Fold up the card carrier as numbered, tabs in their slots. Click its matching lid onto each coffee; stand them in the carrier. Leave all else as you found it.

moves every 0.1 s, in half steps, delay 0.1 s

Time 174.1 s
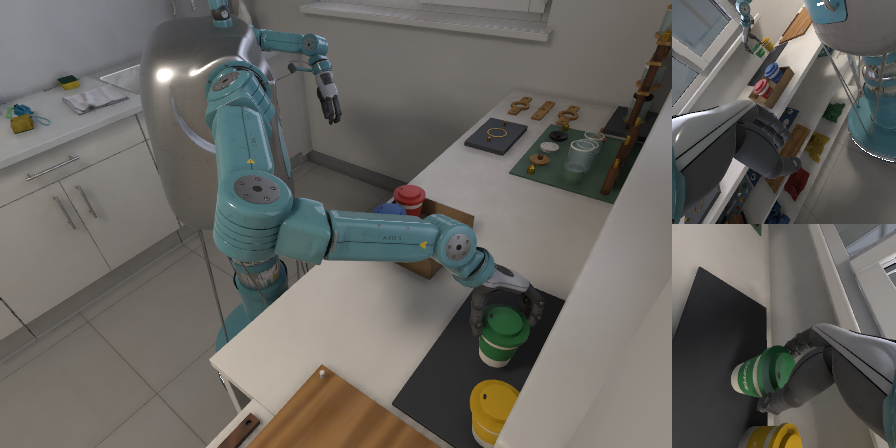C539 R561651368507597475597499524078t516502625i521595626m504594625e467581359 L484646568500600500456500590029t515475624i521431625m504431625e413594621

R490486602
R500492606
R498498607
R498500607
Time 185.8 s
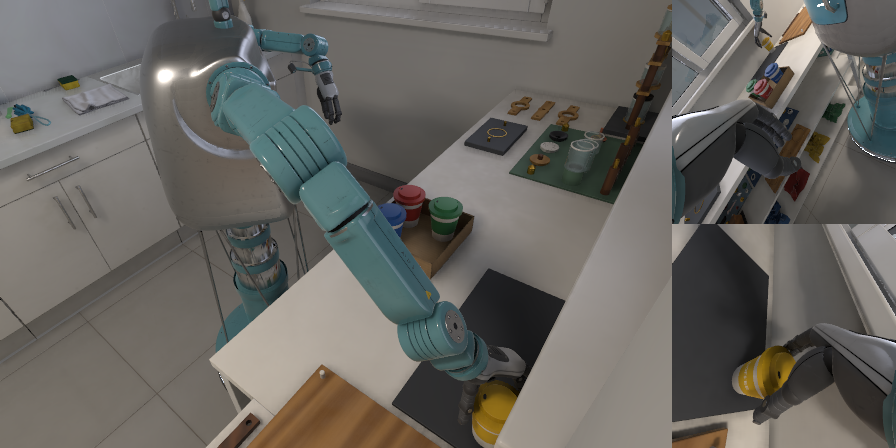C539 R552662335509597476595499531096t516491624i521602626m504603626e485564365 L484646568500600500456500590029t515475624i521431625m504431625e413594621

Rt499511500i500490500m500489500
Rt499509500i500498500m500488500
Rt499500500i500501500m500501500
Rt500505501i500498501m500501500
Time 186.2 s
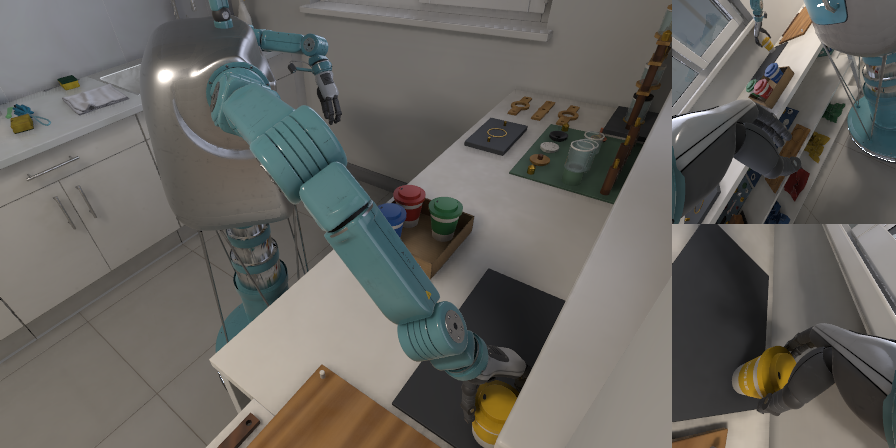C539 R552662335509597476595499531078t515501625i521594626m504593626e485564365 L485646568500600500456500590029t515475624i521431625m504431625e413594621

Rt500509501i500494501m500499500
Rt500510501m500497500
Rm500496500
hold
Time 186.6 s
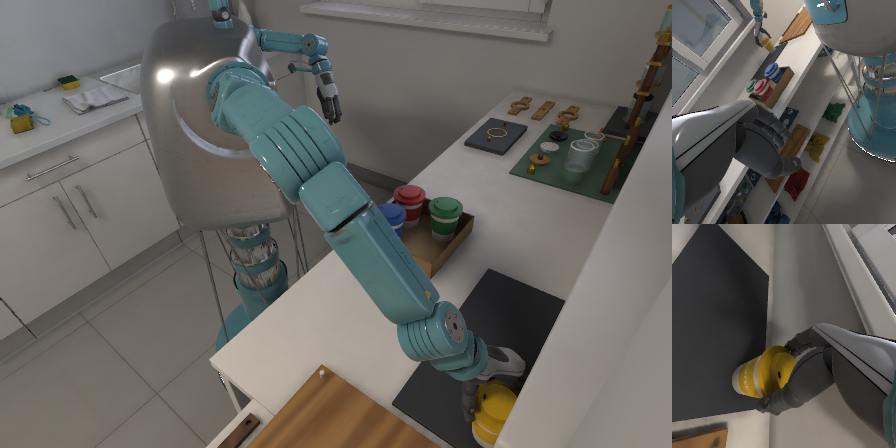C539 R552662335509597476595499531078t516501625i522594626m504595626e485564365 L484646568500600500456500590029t515475624i521431625m504431625e413594621

Ri499494500
hold
hold
R496484511
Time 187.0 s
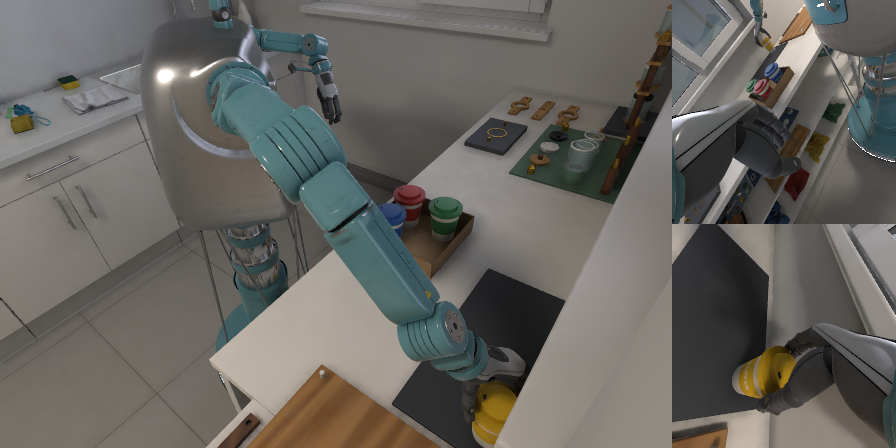C539 R552662335509597476595499531078t515501625i521594626m504594626e485564365 L485646568500600500456500590029t515475624i521431625m504431625e413594621

R489466524
R477452546500502500500
R465450565500506500500
R465460567500506500500
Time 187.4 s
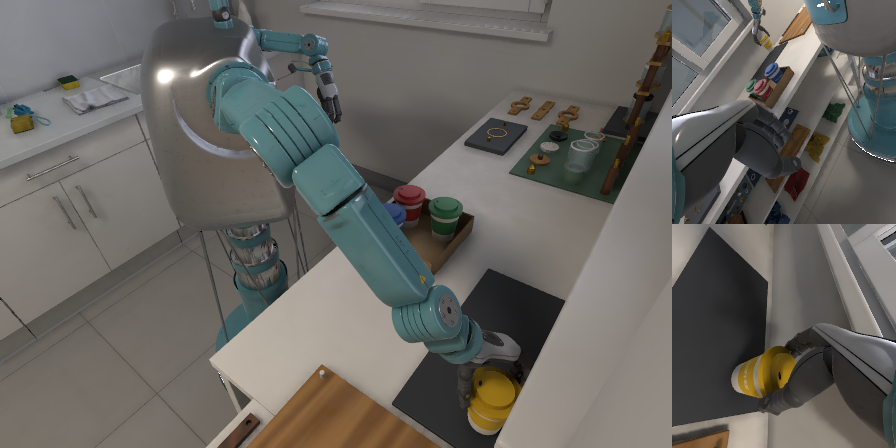C539 R550656340509597475595499530078t516501625i521594626m504594626e482556365 L485646568500600500456500590029t515475624i521431625m504431625e413594621

R472470562502504500500
R478474561502504500500
R486480575500506500500e429524478
R493486590500506500500e443540479
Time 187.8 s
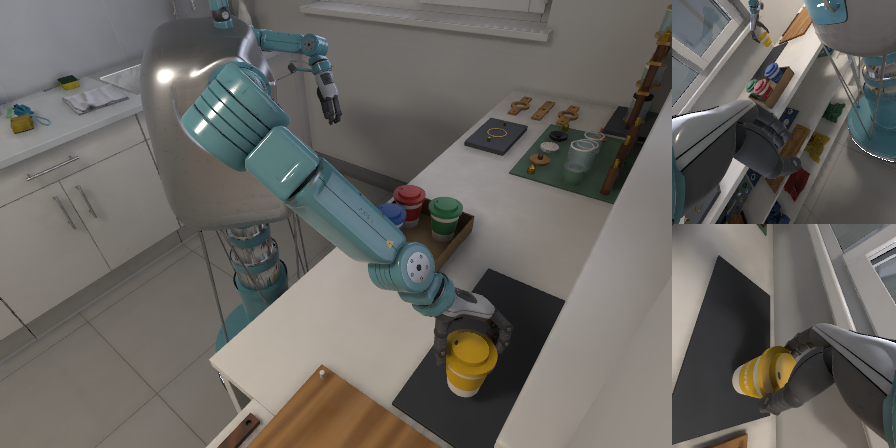C539 R543649353508597475596499526078t516501625i521594626m504594626e468551362 L485646568500600500456500590029t515475624i521431625m504431625e413594621

R499492602e472540486
R502494606500504498500
R502494606500506498500
R500496606502506500500
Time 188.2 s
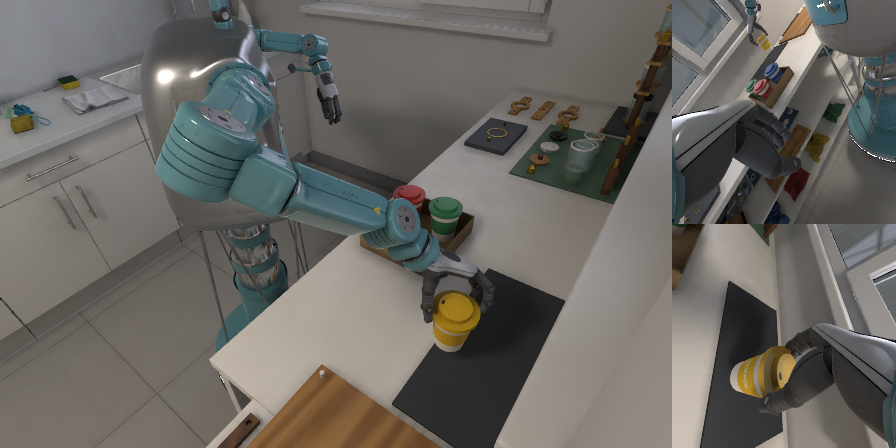C539 R542648371507597475597499523078t516501625i521594626m504594626e460559359 L484646568500600500456500590029t515475624i521431625m504431625e413594621

R500498606502506500500
R500498606500506500500
R502496606500506500500
R500496604500506500500
